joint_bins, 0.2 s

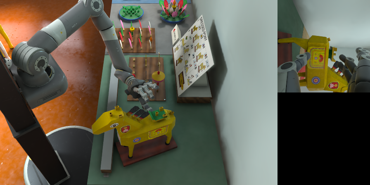R joints -22 78 -29 109 -95 77 154, 466 -329 202, -4 -100 6, 2 6 100, 94, tips 0 -55 178, 30 106 171, 0 62 178, -30 60 179. Torso joints 827. Base. Camera -23 -949 1266, 35 52 -78, 82 -57 -1

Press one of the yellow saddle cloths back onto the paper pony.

128 128 128 128 128 128 128 176 128 123 128 128 125 130 128 128 128 128 128 128 128 128 128 128
